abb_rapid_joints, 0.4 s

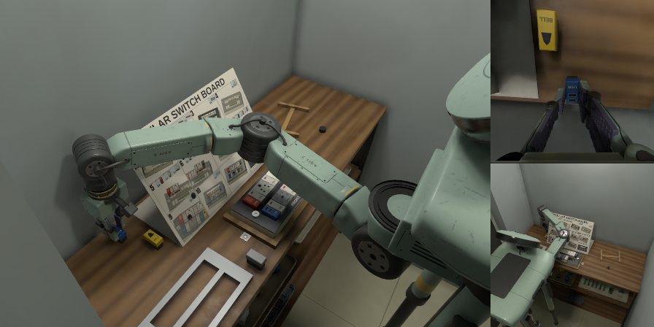R joints 15 98 -83 78 -88 96 -122, 791 245 848, 9 1 -100, -8 100 0, 21. Torso joints 561. Base. Camera 235 497 1566, 41 -60 -69, -82 -57 1
MoveAbsJ [15.1,98.0,-82.6,77.5,-88.1,96.2,-121.8], vmax, fine, tool0;
g_MoveTo 21.4;
Set_torso [560.6];
Set_base [0.0,0.0,0.0];

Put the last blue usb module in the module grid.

MoveAbsJ [15.0,98.3,-82.4,77.3,-87.9,96.5,-121.9], vmax, fine, tool0;
g_MoveTo 9.8;
